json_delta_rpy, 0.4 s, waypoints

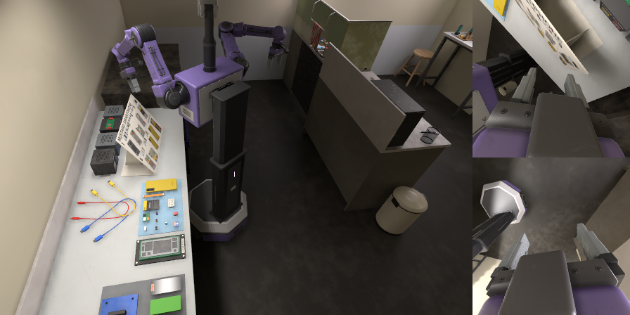R 78 -613 325, 0 0 -100, 0 -100 0, 94. L 421 239 312, -44 4 -90, 89 -10 -44, 56. Base. Camera -898 846 1154, 46 -54 -71, -72 -69 6

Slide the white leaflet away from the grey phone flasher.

{"right": {"position": {"x": -0.1, "y": 0.1, "z": 0.1}}, "left": {"position": {"x": -48.4, "y": 80.0, "z": -3.8}, "rotation": {"roll": 0.6, "pitch": 3.7, "yaw": 27.5}}, "base": {"forward": 0.1, "left": 0.0, "turn_left": 0.0}}
